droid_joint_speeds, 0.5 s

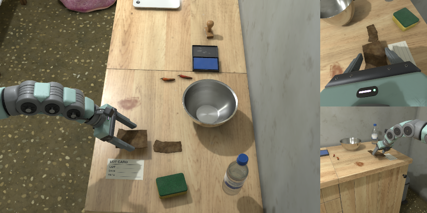R joints 73 -1 15 25 20 -18 15, 153 -537 50, 11 -65 -75, -99 -17 0, 80. Torso joints 515. Base. Camera -468 -766 1187, 56 11 -82, 21 -98 1

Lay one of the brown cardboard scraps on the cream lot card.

[0.05, -0.01, 0.04, -0.06, 0.18, 0.08, -0.17, 0.33, -0.003, 0.000, 0.000, 0.000]
